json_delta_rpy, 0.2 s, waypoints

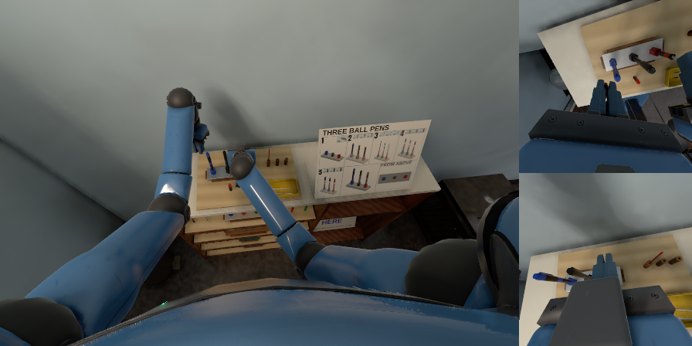R 635 -4 164, 79 0 -62, -1 -100 -1, 3. L 634 150 198, 1 1 -100, -44 -90 -1, 8. Base. Camera 99 -9 859, 52 -7 -85, -13 -99 0

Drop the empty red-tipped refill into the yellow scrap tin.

{"right": {"position": {"x": -0.1, "y": 0.0, "z": 73.3}, "rotation": {"roll": -0.5, "pitch": -0.4, "yaw": 0.0}, "grip": 0.00}, "left": {"position": {"x": -0.3, "y": -0.7, "z": -0.2}, "rotation": {"roll": -0.1, "pitch": 0.0, "yaw": -0.7}, "grip": 0.00}, "base": {"forward": 0.0, "left": 0.2, "turn_left": 0.0}}
